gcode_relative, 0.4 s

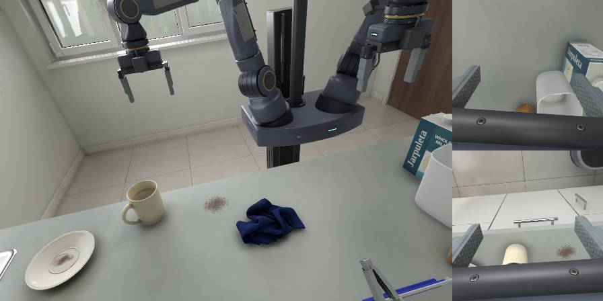R 183 -568 263, 0 0 -100, 0 100 0, 110. L 446 -12 279, 0 0 -100, 0 100 0, 110. Camera 903 -454 497, -82 10 -56, 20 97 -12

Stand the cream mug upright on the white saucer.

T1 G91 G1 X5.7 Y-1.2 Z-4.1 A0.0 B-1.7 C-0.5 S110.0
T2 G91 G1 X-0.3 Y0.0 Z0.3
